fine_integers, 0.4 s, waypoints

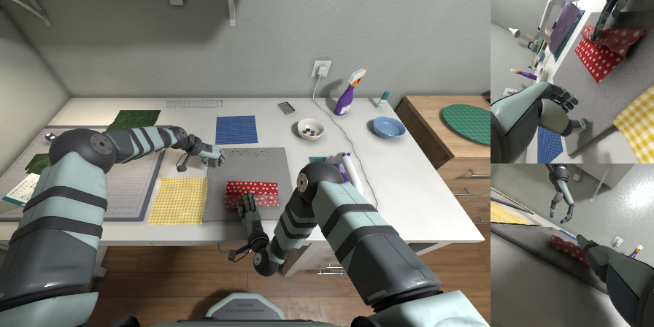R 428 10 112, 46 37 -81, 88 -10 46, 25, tips 47 87 63, 23 120 81, 4 129 86, -15 123 81. L 616 123 187, 16 2 -99, -16 99 0, 30, tips 13 -18 104, 18 -60 105, 3 -61 105, -11 -62 102. Base. Head 0 52. Camera 131 1 817, 61 0 -79, 0 -100 0
42758,1030,11165,20714,20581,9523,2503,4676,8694,6266,2279,12002,8134,382,12910,8560,-1456,12260,8101,61634,12275,18735,-2430,29692,136,2967,1267,-1810,10417,1753,-6016,10507,322,-6056,10502,-1079,-6167,10248,0,0,0,9,9073

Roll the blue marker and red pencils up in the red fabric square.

42750,998,11097,20733,20591,9512,2496,4713,8716,6245,2287,12005,8130,385,12931,8521,-1456,12110,8200,61638,12274,18723,-2430,29695,138,3012,1280,-1793,10418,1756,-6011,10509,319,-6050,10506,-1082,-6157,10249,-2,2,-1,3,9073
